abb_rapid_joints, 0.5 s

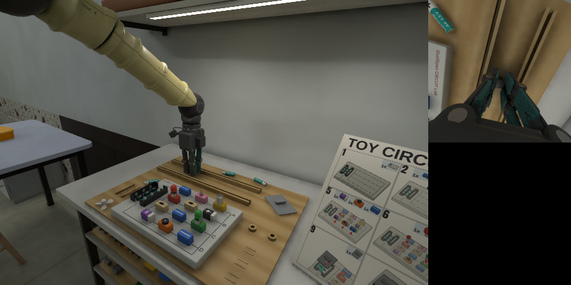R joints 115 0 -26 69 30 -54 85, 908 -433 840, 0 1 -100, 89 -45 -1, 15. Torso joints 595. Camera 197 -602 1213, 93 12 -35, 13 -99 1
MoveAbsJ [115.2,0.3,-26.4,68.5,30.4,-53.6,85.2], vmax, fine, tool0;
g_MoveTo 15.4;
Set_torso [595.2];

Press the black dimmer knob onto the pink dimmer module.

MoveAbsJ [124.8,2.8,-24.2,80.7,24.8,-49.2,62.0], vmax, fine, tool0;
g_MoveTo 8.8;
